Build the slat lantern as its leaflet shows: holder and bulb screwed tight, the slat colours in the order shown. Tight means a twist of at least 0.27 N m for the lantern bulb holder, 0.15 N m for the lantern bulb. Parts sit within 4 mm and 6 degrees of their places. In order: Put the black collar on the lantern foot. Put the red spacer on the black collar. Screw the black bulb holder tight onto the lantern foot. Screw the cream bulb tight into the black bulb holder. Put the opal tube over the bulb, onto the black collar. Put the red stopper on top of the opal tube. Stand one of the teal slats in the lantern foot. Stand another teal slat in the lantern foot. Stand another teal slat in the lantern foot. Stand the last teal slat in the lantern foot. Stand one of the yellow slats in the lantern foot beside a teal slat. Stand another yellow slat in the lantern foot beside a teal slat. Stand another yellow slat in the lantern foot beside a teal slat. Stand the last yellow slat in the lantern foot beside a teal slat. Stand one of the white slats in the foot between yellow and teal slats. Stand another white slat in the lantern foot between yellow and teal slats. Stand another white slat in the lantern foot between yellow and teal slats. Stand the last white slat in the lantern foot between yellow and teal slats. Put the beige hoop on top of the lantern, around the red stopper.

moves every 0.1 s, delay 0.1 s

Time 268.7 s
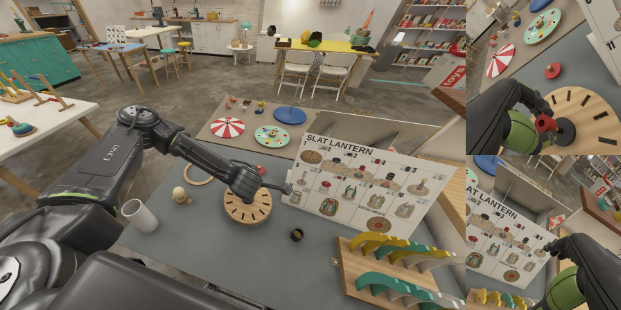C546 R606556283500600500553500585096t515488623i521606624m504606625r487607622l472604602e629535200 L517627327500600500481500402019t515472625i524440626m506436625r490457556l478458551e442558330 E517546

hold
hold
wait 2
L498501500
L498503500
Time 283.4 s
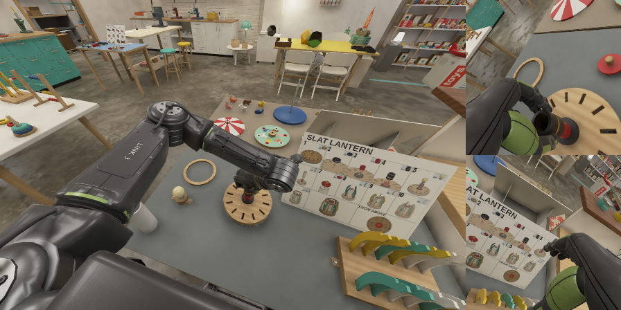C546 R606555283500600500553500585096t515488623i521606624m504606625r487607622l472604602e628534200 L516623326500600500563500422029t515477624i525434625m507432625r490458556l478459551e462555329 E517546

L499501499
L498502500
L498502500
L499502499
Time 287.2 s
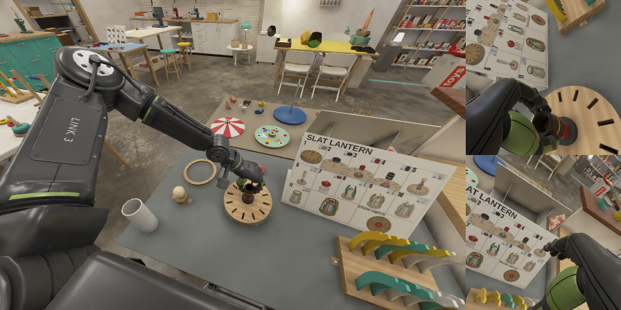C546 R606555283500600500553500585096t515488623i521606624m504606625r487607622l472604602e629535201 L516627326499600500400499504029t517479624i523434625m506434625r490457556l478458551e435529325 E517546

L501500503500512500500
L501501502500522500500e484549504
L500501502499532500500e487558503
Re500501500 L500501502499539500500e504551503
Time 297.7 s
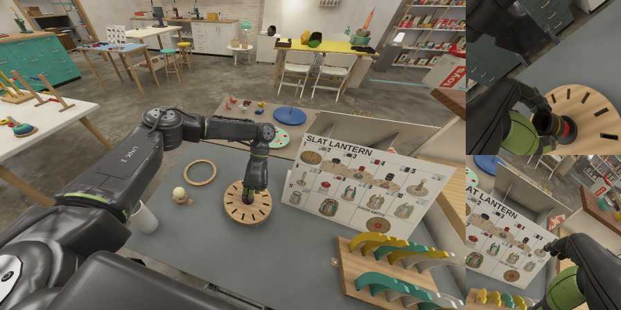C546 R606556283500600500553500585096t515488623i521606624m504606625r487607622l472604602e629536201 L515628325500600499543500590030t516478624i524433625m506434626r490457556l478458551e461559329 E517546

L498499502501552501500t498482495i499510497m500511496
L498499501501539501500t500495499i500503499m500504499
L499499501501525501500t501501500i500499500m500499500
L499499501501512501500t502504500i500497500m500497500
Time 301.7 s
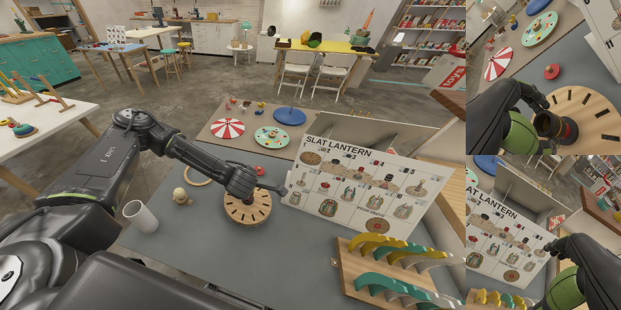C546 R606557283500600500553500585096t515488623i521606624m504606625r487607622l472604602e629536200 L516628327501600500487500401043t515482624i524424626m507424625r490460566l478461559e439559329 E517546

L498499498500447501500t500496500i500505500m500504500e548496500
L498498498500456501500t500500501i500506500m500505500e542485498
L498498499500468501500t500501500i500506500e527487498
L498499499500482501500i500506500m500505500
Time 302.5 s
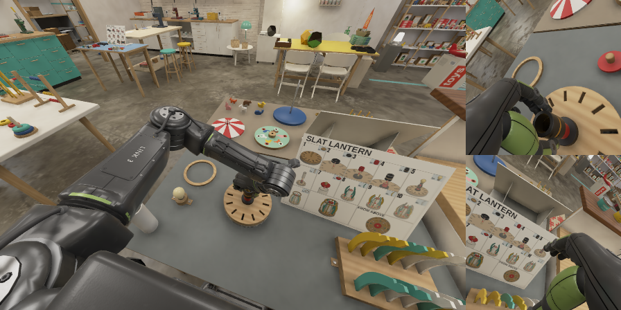C546 R606557283500600500553500585096t515488623i521606624m504606625r487607622l472604602e629536200 L515628326500600500563501422035t515483624i524434626m506433625r490460566l478461559e462558329 E517546

Lt501489499i499506498m500504498r500500499
L500500499500501500500t502478496i498511496m499508496r500500497l501500498
L500500499500511500500t503471492i498516495m499513494
L501499499500523499500r500500497l501500497
L501499499500537499500t502473493i498517495m500514495r500500497e480484503
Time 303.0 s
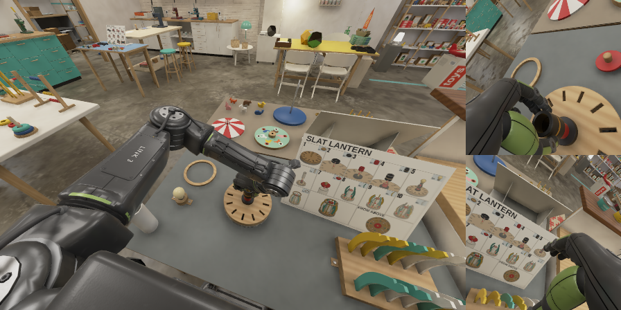C546 R606557283500600500553500585096t515488623i521606624m504606625r487607622l472604602e629536200 L515628326499600500557501418030t515480624i524435625m506434625r490460563l479461558e461558329 E517546

L501499500500548500500i497517495l500500498
L501500499500554500500r500500497l500500498e462481501
L501500499500555500500
L500500498500555500500t504472492r500499497l500499498e455483495
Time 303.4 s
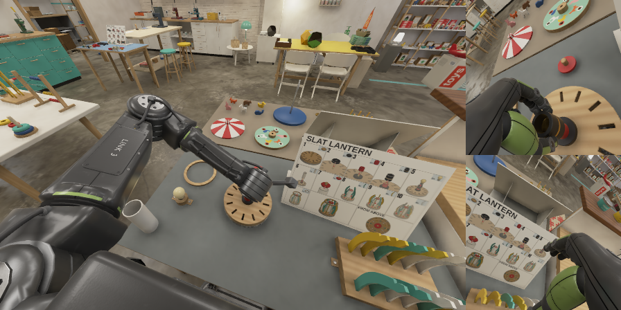C546 R606557283500600500553500585096t515488623i521606624m504606625r487607622l472604602e629536200 L516628327500600500485500401030t514480624i524436626m507434625r490460560l479460555e444549330 E517546

L500500498500555500500
L499499498499554500500r500499498l500499498e465480491
L499499498499552500500e481472492
L499499498500541499500r499499498l500499498e499470494
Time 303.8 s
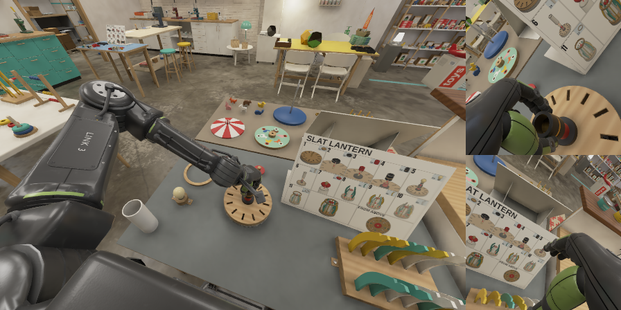C546 R606556283500600500553500585096t515488623i521606624m504606625r487607622l472604602e629536200 L517628326499600500423499436030t514480624i524436626m507435625r490459558l478459553e432542327 E517546

L499499499500528499500
L499499499500522499500e517475496
L499499499499521500500r500498499e524472495
L499498500500517500500e526476495
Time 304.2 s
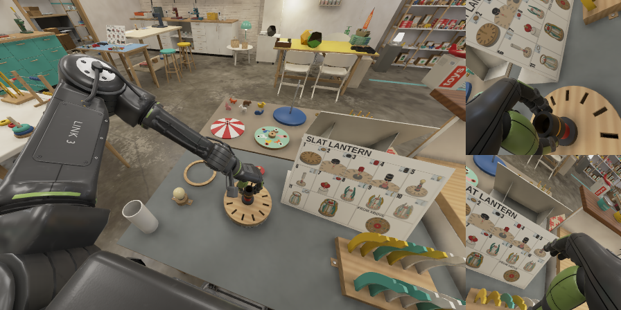C546 R606557283500600500553500585096t515488623i521606624m504606625r487607622l472604602e629536200 L516629325500600500401500485030t515480624i524436626m507435625r490458556l478458551e437527324 E517546

L500498501501509499500e516486497
L500498501501503499500
hold
hold
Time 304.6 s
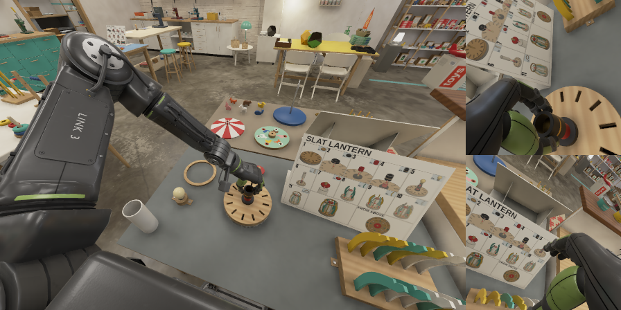C546 R606557283500600500553500585096t515488623i521606624m504606625r487607622l472604602e629536200 L516629326500600500400500497030t516480624i524436626m507435625r490457555l478458551e440524324 E517546

hold
Le498502500
Le490509502
Le482518504
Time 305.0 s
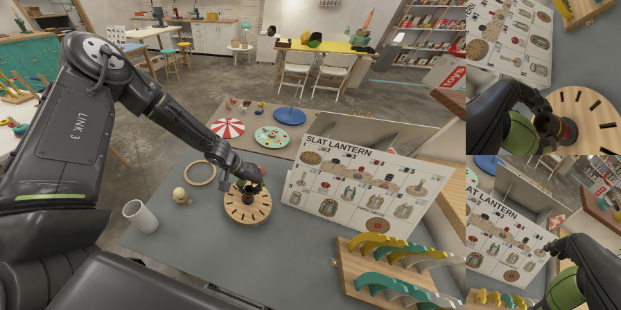C546 R606557283500600500553500585096t515488623i521606624m504606625r487607622l472604602e629536200 L517628326500600500400500497030t516480624i524436626m507435625r490457555l478458551e440524324 E517546

Lt500471492m499512495e477523504
Le476527503
Le476529502
L499499500e478530501
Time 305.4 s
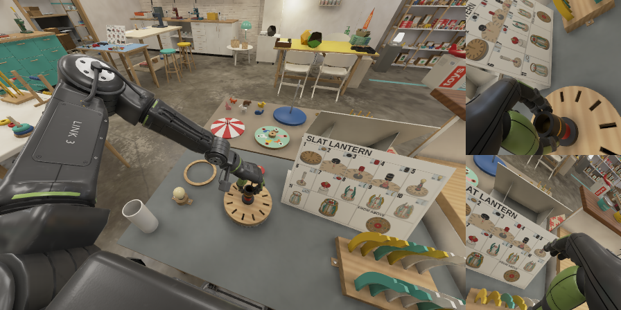C546 R606556283500600500553500585096t515488623i521606624m504606625r487607622l472604602e629536200 L517628326500600500400500497030t516480624i524436626m506435625r490457555l478458551e430536326 E517546

Le481531500
L499499500500502500500e483529499
L499499500500510501500e493520500
L498500501501520501500e499516501
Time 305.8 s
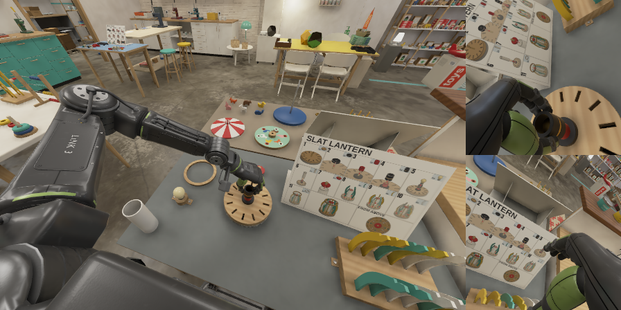C546 R606556283500600500553500585096t515488623i521606624m504606625r487607622l472604602e629536200 L517628326500600500400500498030t516480624i524436626m506435625r490457555l478458551e424546325 E517546

L498500501501528501500e500525502
L498500500501534500500
L497500500500537500500
L498500500500543501500t499471491e524517506
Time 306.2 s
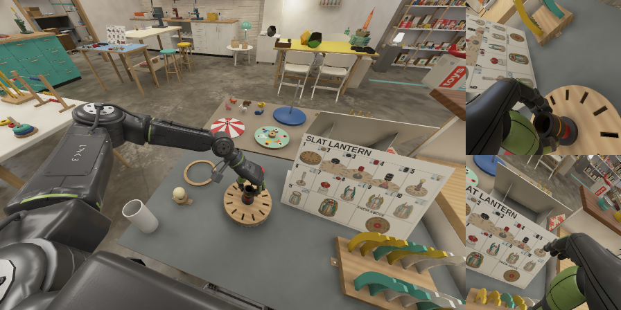C546 R606557283500600500553500585096t515488623i521606624m504606625r487607622l472604602e629536201 L516628325500600501407499536030t516480624i524436626m506435625r490457555l478458551e424556326 E517546

L498500500500550501500
L497500500500555501500e545508508
L497500500501556501500
L498500500501556501500e550500503
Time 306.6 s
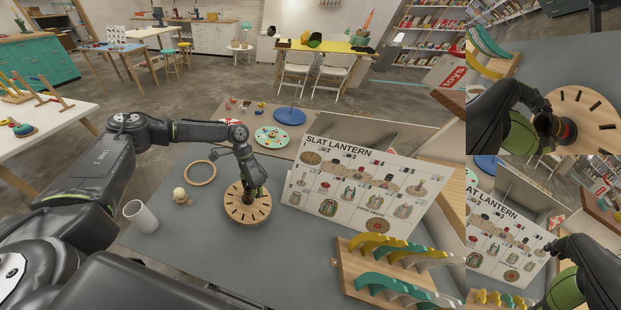C546 R606557283500600500553500585096t515488623i521606624m504606625r487607622l472604602e629536200 L516628325500600500453500588030t515480624i524436626m506435625r490457555l478458551e438562329 E517546

L498500500501555501500
L498500500501555501500e546495498
L498500500501555502500
L499499500501547502500
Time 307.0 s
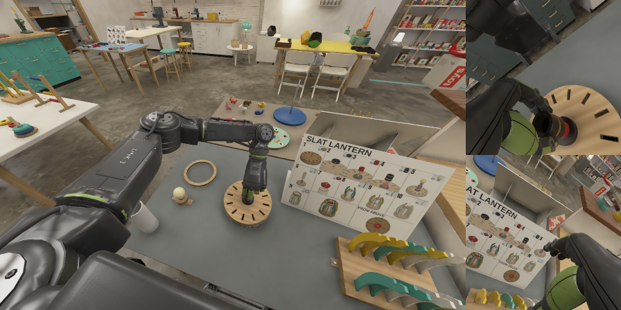C546 R606557283500600500553500585096t515488623i521606624m504606625r487607622l472604602e629536200 L515628325501600500533500594030t514480624i524436626m506435625r490457555l478458551e457561329 E517546

L499499500501536501500t501476494i498514496m500511496e520494496
L499500499501529500500t500490498i499506498m500505498
L499500499501526501500t500501500i500499500m500499500
L499499499501517501500t500503500i499497500m499497500
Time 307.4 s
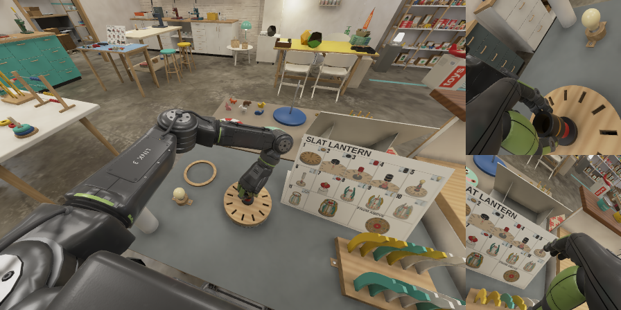C546 R606557283500600500553500585096t515488623i521606624m504606625r487607622l472604602e629536200 L515629325500600499579500561030t514480624i525435626m507434625r490457555l478458551e466560328 E517546

L500499499501507500500t499504500i500495500m500495500
L499500500501502500500t499506500i500488500m500490500r500502504l500501503
Lt500502500i499488499m500492500r500501503
L498499500t501498500i499494499m500495500r500502507l501502506
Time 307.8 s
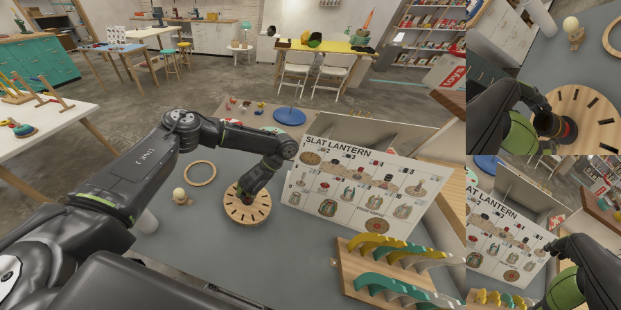C546 R606558283500600500553500585096t515488623i521606624m504606625r487607622l472604602e629536200 L515629325500600500588500548041t514485624i525429626m506429625r490457556l478459551e468559327 E517546

L498498499500499500500i499500500m500499500r500501504
L498499500500491500500l500500503
L498499502501479500500r500500502l500500502e493501501
L499499501501465499500t500499500i500501500r500500502l500500502
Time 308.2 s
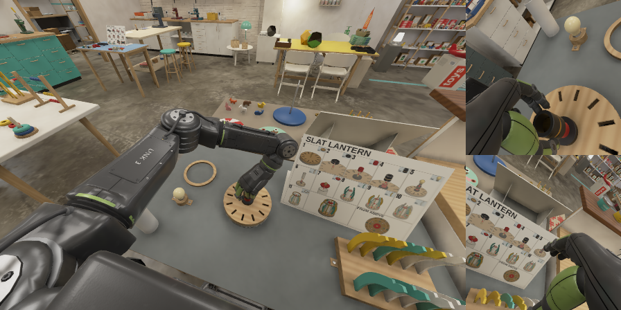C546 R606558283500600500553500585096t515488623i521606624m504606625r487607622l472604602e629536200 L514629325500600500585500553045t515483624i524423626m506424625r490459562l479461557e468560327 E517546

L500499500500453499500r500500502l501501502e478506504
L499500499499447499500r500500502
L499499500500446499500e463504504
L500498500500446498500
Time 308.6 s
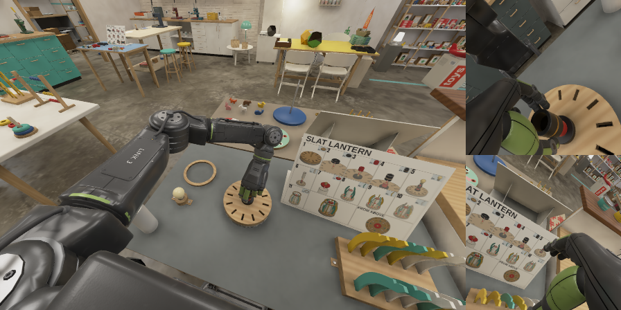C546 R606557283500600500553500585096t515488623i521606624m504606625r487607622l472604602e629536200 L515629325499600501536500593043t515482624i524424626m506424625r490459565l479461559e458561329 E517546

L500498500500446498500r500500501
L500499499500446498500e453498497
L500499500500446498500
L499498500500446498500
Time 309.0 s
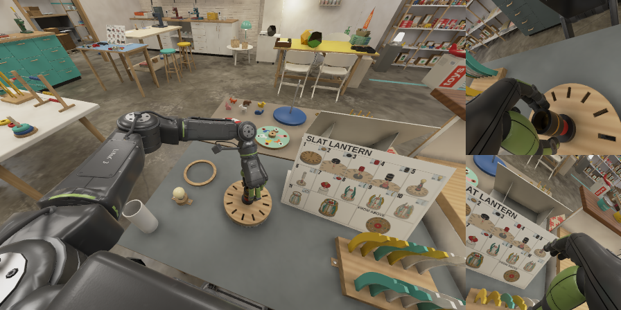C546 R606557283500600500553500585096t515488623i521606624m504606625r487607622l472604602e629536200 L515629325499600501457499590043t515482624i524424626m506424625r490459566l479461559e439561329 E517546

L499499500500447498500e464482492
L500498500500456498500
L500498499500468498500
L499499499500475499500e496478498
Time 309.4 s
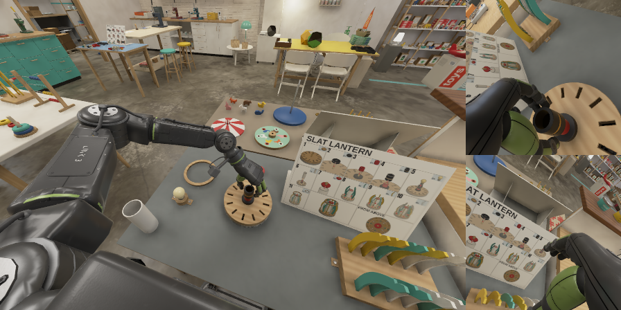C546 R606557283500600500553500585096t515488623i521606624m504606625r487607622l472604602e629536200 L516628326499600501407499537043t515482624i524424626m506424625r490459566l479461559e425555326 E517546

L499499499500476500500
L499498499500476500500
L499499498500476499500
L499499498500477499500
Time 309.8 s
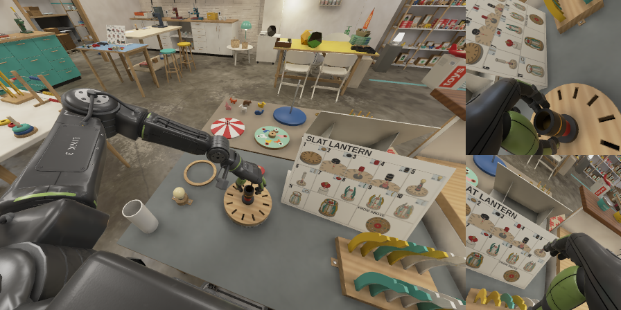C546 R606557283500600500553500585096t515488623i521606624m504606625r487607622l472604602e629536200 L516629326499600501400499500043t515482624i524424626m506424625r490459566l479461559e424546325 E517546

L498500499500476500500e495514500
L498500500500475500500
L499499500500468500500
L499500499500457500500e513527504
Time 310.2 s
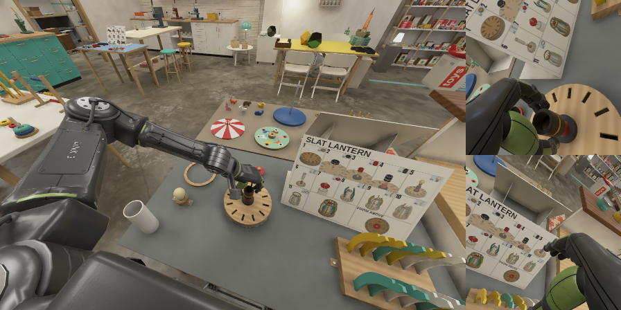C546 R606558283500600500553500585096t515488623i521606624m504606625r487607622l472604602e629537200 L516630326499600501406500465043t515482624i524424626m506424625r490459566l479461559e422552325 E517546

L500499500501450499500
L499499500501448499500e537520509
L499498500501446500500
L499499500500445500500
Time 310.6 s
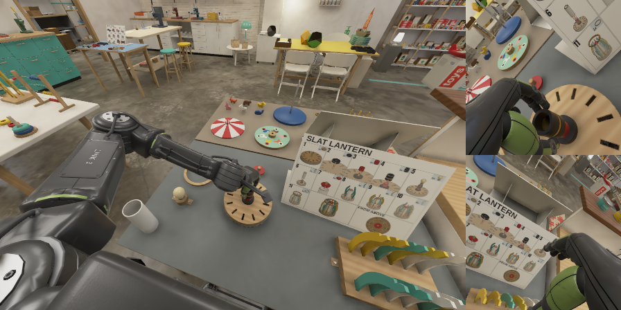C546 R606556283500600500553500585096t515488623i521606624m504606625r487607622l472604602e629536200 L516628327500600500452500413043t515482624i524424626m506424625r490459566l479461559e431561328 E517546

L499500498500446500500e551514502
L498500498500446501500i500502500m500501500e554495501
L498498499500453501500i500506500m500505500e545481501
L498498499500463501500e534482499
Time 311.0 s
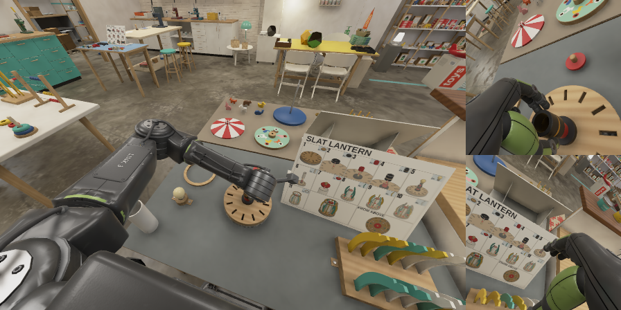C546 R606557283500600500553500585096t515488623i521606624m504606625r487607622l472604602e629536200 L515629327501600500539500408043t515482624i524425626m506424625r490459566l479461559e456564329 E517546

L498498499500477501500i500506500m500505500e519489499
L498499499500491500500i500506500m500505500
L498500499500498500500i500506500m500505500
Li500506500m500505500
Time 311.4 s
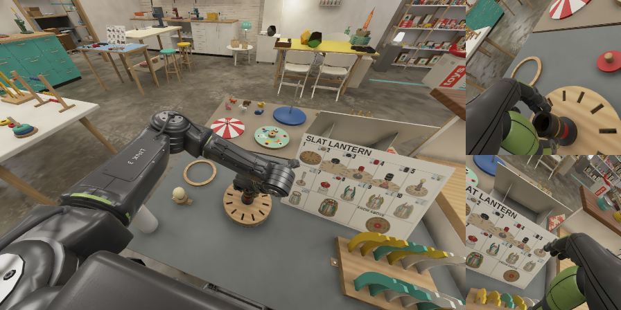C546 R606557283500600500553500585096t515488623i521606624m504606625r487607622l472604602e628536200 L515628326500600501562500422036t515482624i524432626m506430625r490459566l479461559e460561329 E517546

Li500501500m500505500
Lm500505500
Lt500491499i499506498m500503498
L500499499t501480496i499512496m499507496r500500497l500499498
Lt502471493i498516495m499512494l501500497e499510499
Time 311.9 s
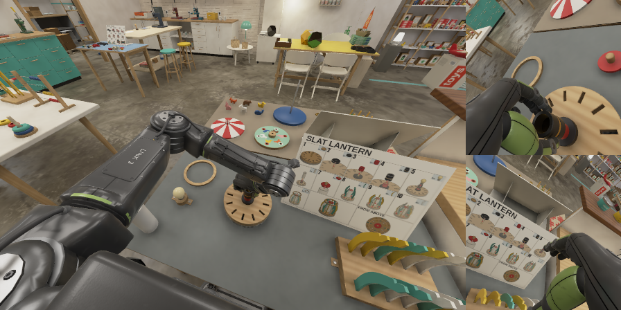C546 R606557283500600500553500585096t515488623i521606624m504606625r487607622l472604602e629536200 L515628326500600501563501422032t515481624i524435626m506434625r490459566l479461559e461561329 E517546

Lt502476494i498514496m499511496r500500497e497519498
L499499499500505500500t502478495r500500497l501500497
L500499499499516500500r500500497
L501500499499530500500t502477494i498514495l500500498
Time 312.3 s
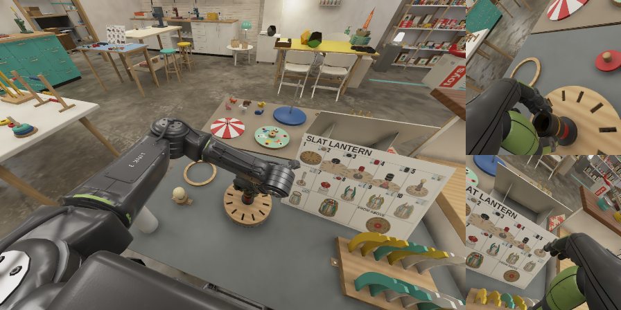C546 R606557283500600500553500585096t515488623i521606624m504606625r487607622l472604602e629536200 L515628326500600500558501418029t515479624i524435626m505435625r490459562l479461556e459566328 E517546

L501500499500544500500t502476493i497515495m500512495r500500497l500500498
L501499499500552500500t503473492i497516494m500513494l500500498
L500500499499554500500r500499497l500499498e457481500
L500500498499555499500i498516495l500499498
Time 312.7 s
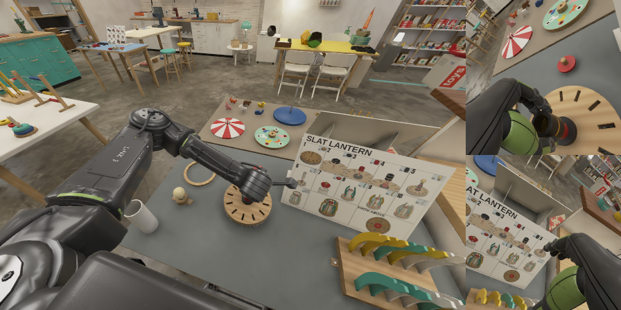C546 R606557283500600500553500585096t515488623i521606624m504606625r487607622l472604602e629536200 L516628327499600500495500400029t514479624i523436625m505435625r490460559l479461553e449560330 E517546

L500499498499555499500e452480493
L499499498500554500500r499499499l500499499
L499499498500554500500e471477491
L499499499500546499500
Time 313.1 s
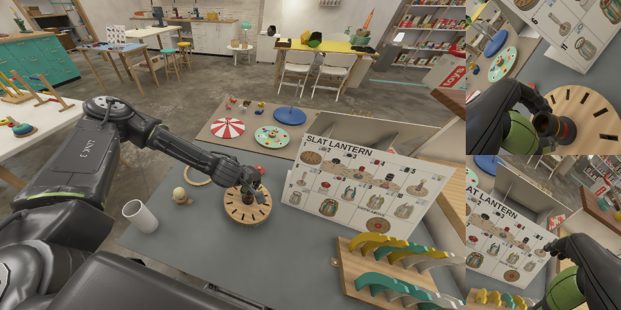C546 R606556283500600500553500585096t515488623i521606624m504606625r487607622l472604602e629536200 L517628326499600500417499444029t515479624i524436626m505435625r490458557l478459551e427548326 E517546

L499498499499529499500r500499499l500499499e497478497
L499498500499515499500
L499499500500510499500
L499498500500509500500
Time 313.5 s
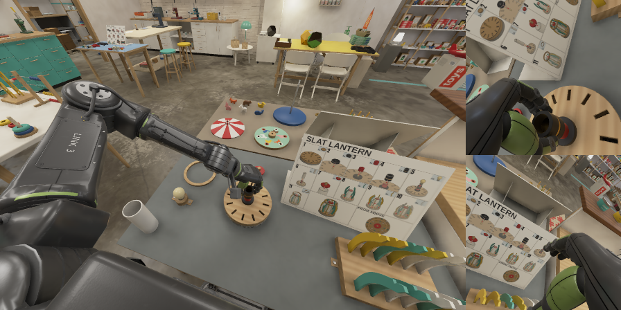C546 R606557283500600500553500585096t515488623i521606624m504606625r487607622l472604602e629536200 L517629326500600500404500471029t515480624i524436626m505435625r490457556l478458551e426543326 E517546

L499498500500509500500e511481499
L499498500500509500500
L499498500501509500500
L500498499500510500500
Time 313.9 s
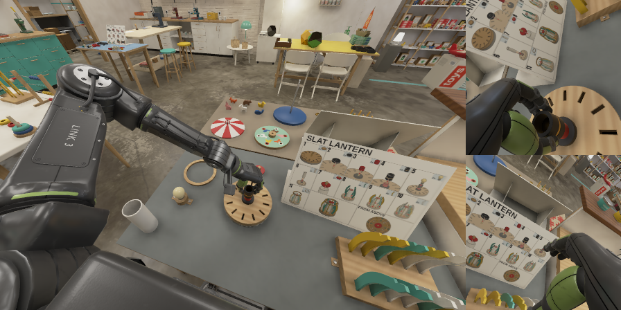C546 R606556283500600500553500585096t515488623i521606624m504606625r487607622l472604602e629536200 L517628326500600499401500485029t515479624i524436626m505435625r490457556l478458551e430536325 E517546

L499498501500509500500e525473497
L499498503502508500500e510490499
L500498502502510500500t501473492m501511495e491511502
L499499500500515500500
